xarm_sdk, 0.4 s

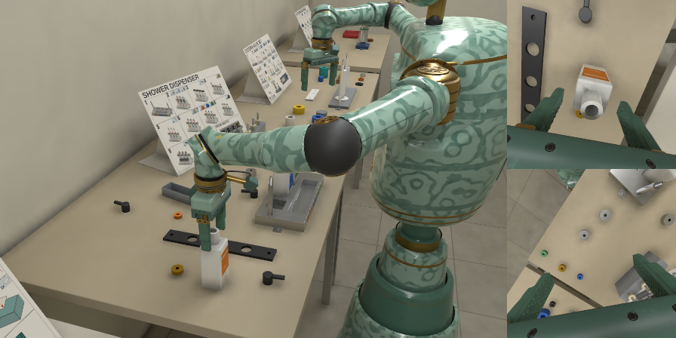R 362 -328 275, 1 1 -100, 64 77 1, 110. L 459 405 135, 0 0 -100, 1 100 0, 74. Base. Camera 124 1206 730, 26 -86 -45, -96 -29 0
right.set_servo_cartesian([362.5, -327.5, 275.1, 179.2, 0.4, 140.5])
right.set_gripper_position(850)
left.set_servo_cartesian([458.9, 404.5, 134.7, -179.7, -0.1, 179.2])
left.set_gripper_position(573)
base.move(0.0, 0.0, 0.0)

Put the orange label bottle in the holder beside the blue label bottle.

right.set_servo_cartesian([362.6, -327.6, 275.1, 179.2, 0.4, 140.5])
left.set_servo_cartesian([458.5, 404.2, 124.3, -179.7, -0.1, 179.3])
base.move(-0.1, -0.1, 0.0)
